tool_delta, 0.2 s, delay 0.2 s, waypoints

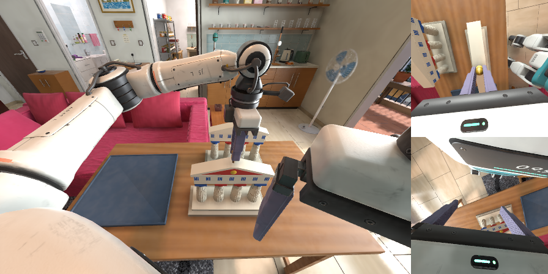R 138 221 41, 0 100 0, -87 0 49, 128. L 93 303 307, 0 100 0, -1 0 -100, 20. Base. Camera 594, 0 61 79, 100 0 0

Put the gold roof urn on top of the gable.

R500500500500500499500 L498500508500500500488 B500500500
